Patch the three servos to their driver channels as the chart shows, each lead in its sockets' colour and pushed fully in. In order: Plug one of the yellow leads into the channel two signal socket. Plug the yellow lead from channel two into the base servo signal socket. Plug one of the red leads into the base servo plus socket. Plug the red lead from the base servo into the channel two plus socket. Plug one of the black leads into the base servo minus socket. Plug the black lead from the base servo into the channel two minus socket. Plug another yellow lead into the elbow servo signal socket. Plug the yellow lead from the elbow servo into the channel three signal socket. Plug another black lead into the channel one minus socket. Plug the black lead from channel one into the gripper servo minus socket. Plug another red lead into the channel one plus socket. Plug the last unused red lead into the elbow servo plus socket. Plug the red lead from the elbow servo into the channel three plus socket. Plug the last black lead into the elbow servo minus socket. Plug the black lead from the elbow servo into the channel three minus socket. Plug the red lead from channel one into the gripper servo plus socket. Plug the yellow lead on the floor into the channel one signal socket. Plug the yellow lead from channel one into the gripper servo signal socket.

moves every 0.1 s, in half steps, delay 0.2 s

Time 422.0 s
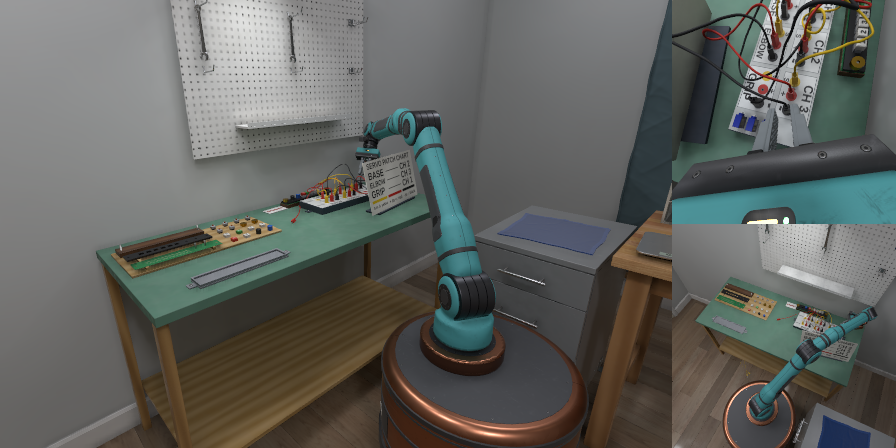C520 R529596702472579445408493538019

R488416378509496501500
R484424371507494502500
R477432369506492500500
R471440366506492500500
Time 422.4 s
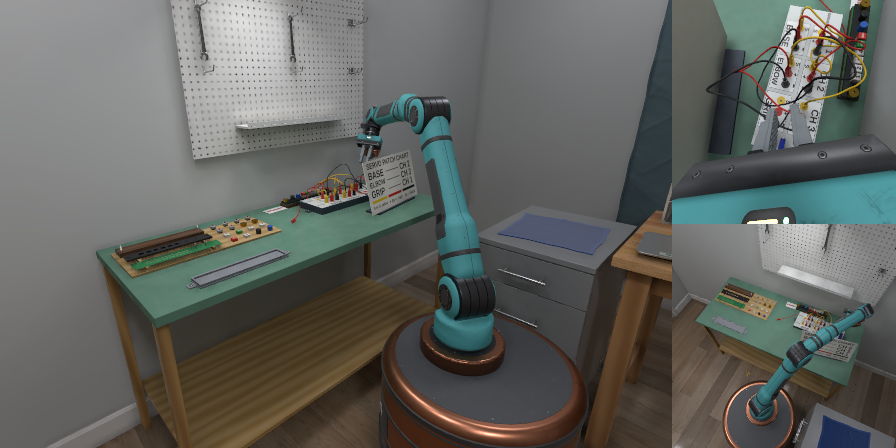C520 R528581685472582450407490537019

R460450366506490500500
R449460365504488501500
R438472367504484501500
R430482371503482501500
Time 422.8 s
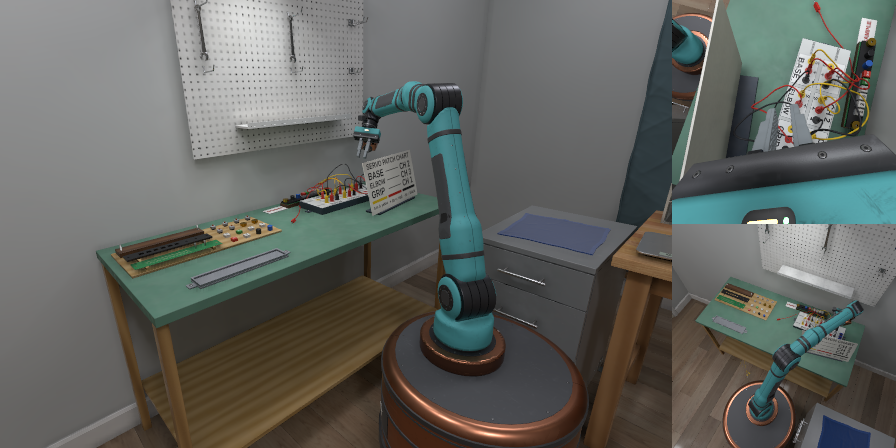C520 R523572664474583452406489532019

R422494375502480499500
R415502380502480499500
R407510384502478500500
R405516384500476500500
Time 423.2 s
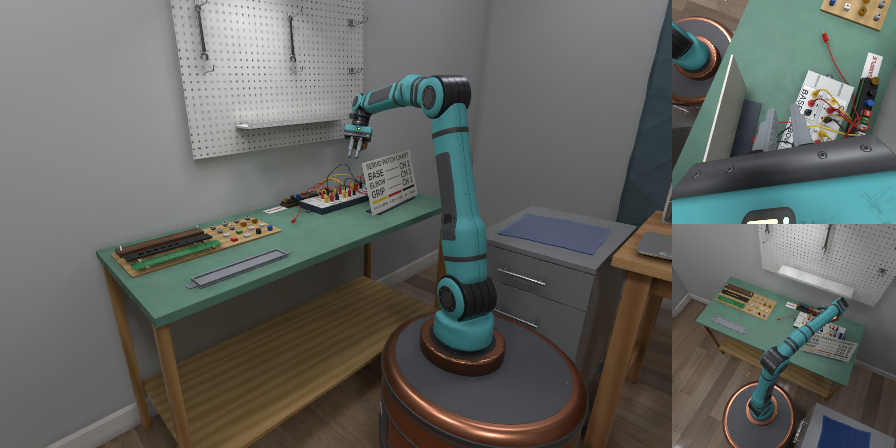C520 R512570644479584451403489522019

R402520389500476500500
R402522390500476500500
R401526393500476500500
R401530394500476500500
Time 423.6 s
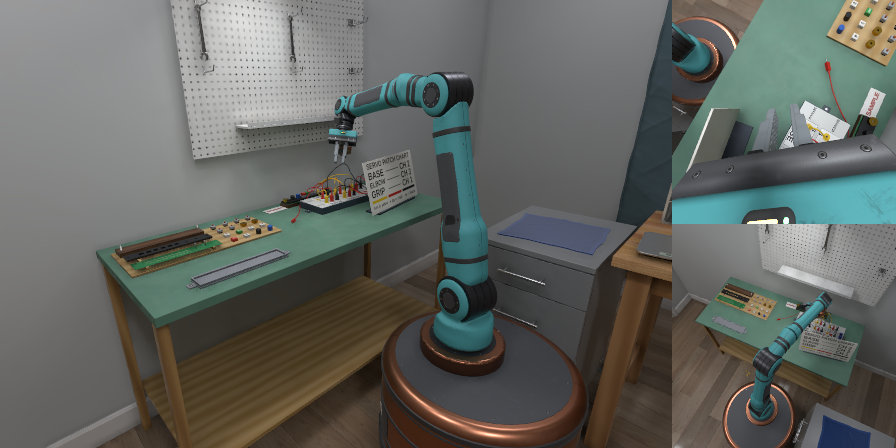C520 R497573626486585449401489509019

R401542401498476498500
R400554408496476496500
R407572424494480494500
R412590444492484493500
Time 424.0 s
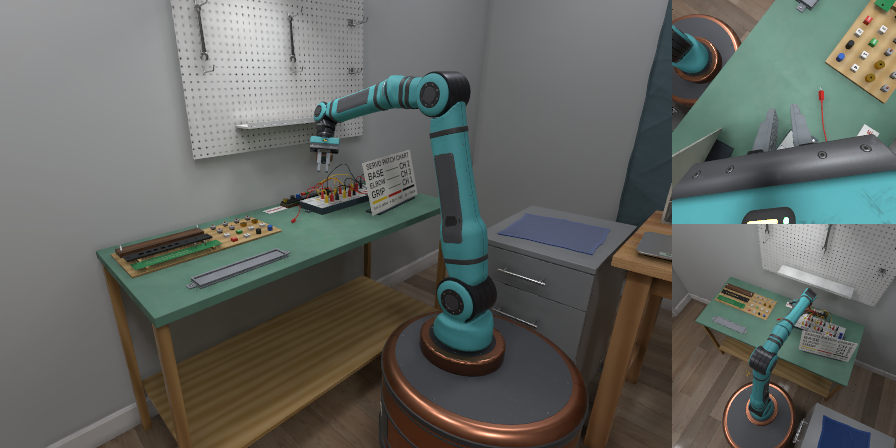C520 R481578610494585447401490496019

R421608468491488491500
R429618487491492489500
R437614503491494489500
R443602514493496491500
